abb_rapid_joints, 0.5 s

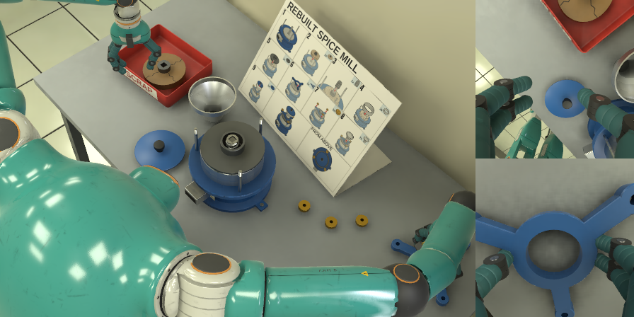R joints 69 69 -76 59 97 -71 -59, 517 -500 22, -1 0 -100, 46 89 0, 83, tips 0 -52 146, 12 48 147, -12 49 147. L joints 113 82 -106 107 -73 74 -8, 441 318 203, 0 1 -100, 66 -76 0, 49, tips 0 34 145, 12 -32 147, -12 -32 146. Torso joints 480. Base. Camera -293 -529 1382, 46 34 -82, 60 -80 1
T_ROB_R: MoveAbsJ [68.6,69.3,-75.5,59.0,97.3,-71.0,-59.2], vmax, fine, tool0;
T_ROB_R: g_MoveTo 82.6;
T_ROB_R: Set_thumb [0.0,-51.6,145.6];
T_ROB_R: Set_index [11.5,47.7,146.6];
T_ROB_R: Set_middle [-11.5,48.7,146.5];
T_ROB_L: MoveAbsJ [113.1,82.1,-106.0,106.7,-72.6,74.1,-7.9], vmax, fine, tool0;
T_ROB_L: g_MoveTo 48.6;
T_ROB_L: Set_thumb [0.0,33.7,145.5];
T_ROB_L: Set_index [11.5,-32.1,146.7];
T_ROB_L: Set_middle [-11.5,-31.9,146.3];
Set_torso [479.5];
Set_base [0.0,0.0,0.0];

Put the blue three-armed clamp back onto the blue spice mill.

T_ROB_R: MoveAbsJ [75.4,75.5,-75.8,78.4,95.5,-76.3,-44.5], vmax, fine, tool0;
T_ROB_R: g_MoveTo 67.9;
T_ROB_R: Set_thumb [0.0,-22.6,141.9];
T_ROB_R: Set_index [11.5,24.3,144.4];
T_ROB_R: Set_middle [-11.5,24.0,144.4];
T_ROB_L: MoveAbsJ [113.0,82.1,-106.1,106.7,-72.6,74.0,-7.9], vmax, fine, tool0;
T_ROB_L: g_MoveTo 49.2;
T_ROB_L: Set_thumb [0.0,33.8,145.4];
T_ROB_L: Set_index [11.5,-32.1,146.2];
T_ROB_L: Set_middle [-11.5,-32.3,146.3];
Set_base [-0.1,0.1,0.0];
